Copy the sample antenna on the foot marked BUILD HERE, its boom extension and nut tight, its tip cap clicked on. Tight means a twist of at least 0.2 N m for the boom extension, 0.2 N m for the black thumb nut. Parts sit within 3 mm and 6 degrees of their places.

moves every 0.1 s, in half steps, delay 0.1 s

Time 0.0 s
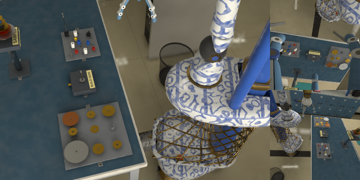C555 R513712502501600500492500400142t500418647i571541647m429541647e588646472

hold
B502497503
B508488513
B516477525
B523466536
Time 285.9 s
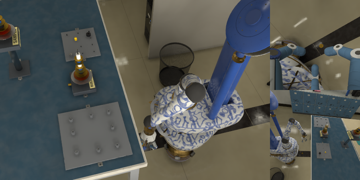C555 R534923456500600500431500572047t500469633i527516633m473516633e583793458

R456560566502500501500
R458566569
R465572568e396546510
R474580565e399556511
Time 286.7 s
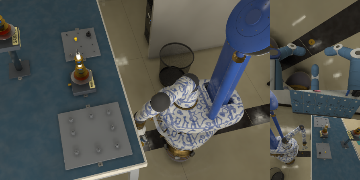C555 R524956482501600501431500572047t500469633i527516633m473516633e544815458

R514592534
R513586531
R513574525
R512564518
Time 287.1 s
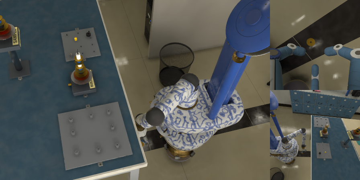C555 R526974489501600500431500572047t500469633i527516633m473516633e539840452

R512562514
R513560510
R512548507
R509534504
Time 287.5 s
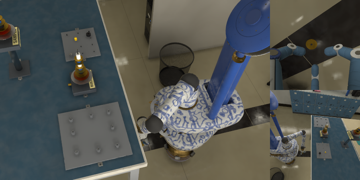C555 R529989493500600500431500572047t500469633i527516633m473516633e540856451

R506518502
R502506501
hold
hold
R503512497
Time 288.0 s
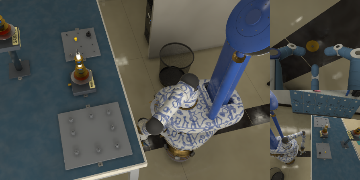C555 R530993493500600500431500572047t500469633i527516633m473516633e540861450

R507526494
R507536494
R504540495
R503532497
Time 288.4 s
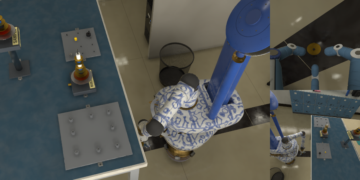C555 R531996492500600500431500572047t500469633i527516633m473516633e541865450

R501518498
R500512500
R500508500
R500504500
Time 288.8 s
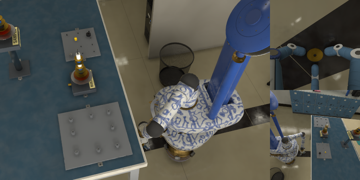C555 R532999492500600500431500572047t500469633i527516633m473516633e542870451

hold
Rt500504500i496497500m504497500
hold
Ri496497500
Rt500506500i495497500m504498500
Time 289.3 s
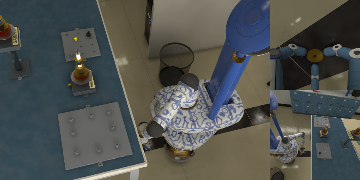C555 R532999492500600500431500572041t500471633i525514633m475514632e542870451

Rm504498500
Ri495498500m504498500
Rt500503500i495498500m504498500
Rt500499499i498499499m501499499
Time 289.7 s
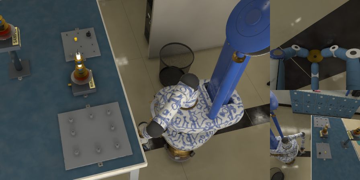C555 R532999492500600500431500572032t500476633i521512633m479512633e542870451

Rt500501498i496498497m504498497
Rt500502497i495497496m506497496
Rt500503498m505498497
hold
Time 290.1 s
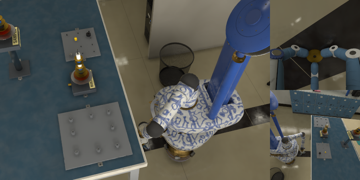C555 R532999492500600500431500572031t500476632i520511633m479511632e542871451

Rt500503499
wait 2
R500490500
R500482500
R498476499
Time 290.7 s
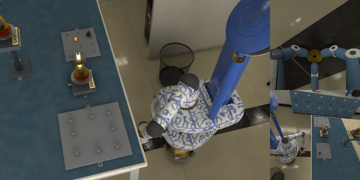C555 R532999492500600500431500572031t500476632i520511632m479511632e542870451

R494470498
R491452496
R485434494
R482424490
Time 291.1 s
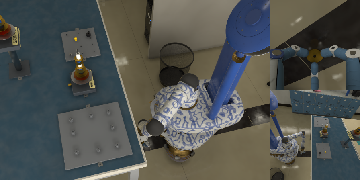C555 R530993491500600500431500572031t500476632i520511632m479511632e541863450

R483418488
R486414483
R486412477
R485412474
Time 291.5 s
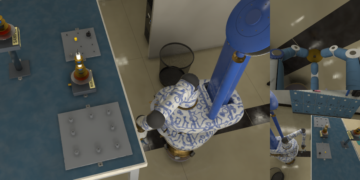C555 R527975488500600500431500572031t500476632i520511632m479511632e540844450

R486412472
R487410469
R490410467
R496414464
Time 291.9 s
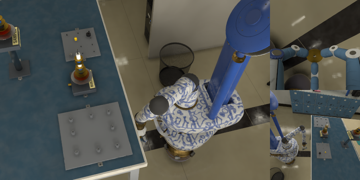C555 R524955481500600500431500572031t500476632i520511632m479511632e543820457

R503416458
R512422451
R524426445
R534434441e602464474
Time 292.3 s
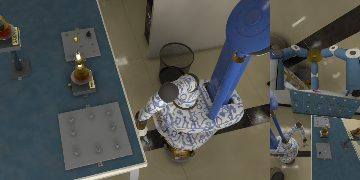C555 R525937472499600500431499572031t500476632i520511632m479511632e553801463

R539438438e602470480
R539444438e593474490
R538448442e581478498
R530462454e560486502
